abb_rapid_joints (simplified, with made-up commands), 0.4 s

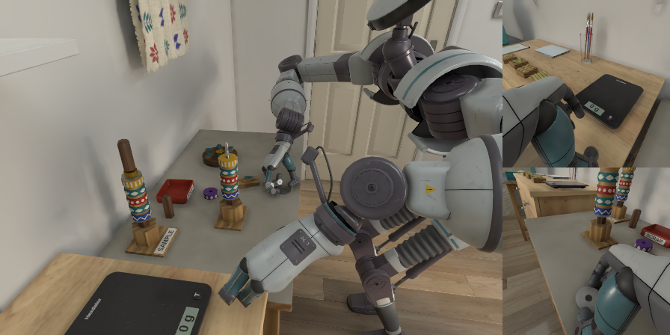R joints 108 52 -101 139 44 -42 73, 459 30 1, -27 36 -89, 80 59 -1, 24, tips 24 27 133, 25 89 135, 9 54 93. L joints 96 114 -69 131 60 -45 96, 544 556 183, 37 -33 -87, -66 -75 1, 36, tips 23 -19 141, 23 -97 143, 8 -54 93. Torso joints 334. Camera 516 908 605, 5 -86 -50, -100 -5 -2
T_ROB_R: MoveAbsJ [108.4,52.2,-101.4,138.7,43.5,-42.3,73.0], v10, fine, tool0;
T_ROB_R: g_MoveTo 23.5;
T_ROB_R: Set_thumb [23.8,27.4,133.3];
T_ROB_R: Set_index [24.9,88.7,135.2];
T_ROB_R: Set_middle [8.8,53.9,92.7];
T_ROB_L: MoveAbsJ [96.0,114.0,-69.2,131.4,60.3,-44.6,95.6], v10, fine, tool0;
T_ROB_L: g_MoveTo 36.2;
T_ROB_L: Set_thumb [23.1,-19.2,141.5];
T_ROB_L: Set_index [23.0,-97.2,143.0];
T_ROB_L: Set_middle [8.2,-54.3,92.7];
Set_torso [333.5];

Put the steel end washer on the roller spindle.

T_ROB_R: MoveAbsJ [109.4,52.2,-100.8,139.2,45.1,-43.0,73.0], v30, fine, tool0;
T_ROB_R: g_MoveTo 7.9;
T_ROB_R: Set_thumb [24.9,31.5,132.2];
T_ROB_R: Set_index [25.9,82.7,134.2];
T_ROB_R: Set_middle [8.8,52.9,88.7];
T_ROB_L: g_MoveTo 36.1;
T_ROB_L: Set_thumb [23.2,-19.1,141.5];
T_ROB_L: Set_index [23.0,-97.9,143.8];
T_ROB_L: Set_middle [8.3,-54.8,92.9];
